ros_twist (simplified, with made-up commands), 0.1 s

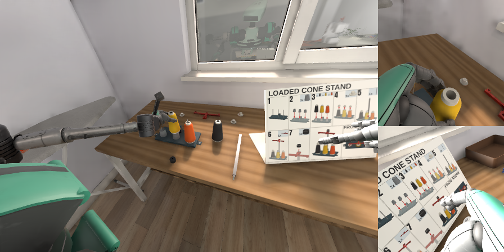R 551 -129 238, 46 55 -70, 77 -64 1, 96, tips 15 -12 123, 23 106 124, 6 106 125, -10 40 66, -21 39 60. L 531 424 144, 76 -17 -62, -23 -97 -2, 38, tips 14 -21 124, 24 -72 125, 7 -74 126, -10 -43 56, -22 -42 51. Base. Head 33 28. Camera 165 49 483, 63 47 -61, 53 -84 -11

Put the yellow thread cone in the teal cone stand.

right_twist: {linear: {x: 0.000, y: 0.000, z: 0.000}, angular: {x: 0.00, y: 0.00, z: 0.00}}
right_gripper: {position: 0.096}
right_thumb: {thumb_x: 0.000, thumb_y: 0.000, thumb_z: 0.000}
right_index: {index_x: 0.000, index_y: 0.000, index_z: 0.000}
right_middle: {middle_x: 0.000, middle_y: 0.000, middle_z: 0.000}
right_ring: {ring_x: 0.000, ring_y: 0.000, ring_z: 0.000}
right_little: {little_x: 0.000, little_y: 0.000, little_z: 0.000}
left_twist: {linear: {x: 0.002, y: 0.000, z: -0.026}, angular: {x: -0.02, y: 0.04, z: 0.00}}
left_gripper: {position: 0.023}
left_thumb: {thumb_x: 0.000, thumb_y: 0.000, thumb_z: 0.000}
left_index: {index_x: 0.000, index_y: 0.000, index_z: 0.000}
left_middle: {middle_x: 0.000, middle_y: 0.000, middle_z: 0.000}
left_ring: {ring_x: 0.000, ring_y: 0.000, ring_z: 0.000}
left_little: {little_x: 0.000, little_y: 0.000, little_z: 0.000}
cmd_vel: {linear: {x: 0.000, y: 0.000}, angular: {z: 0.00}}
head: {pan: 0.00, tilt: 0.00}
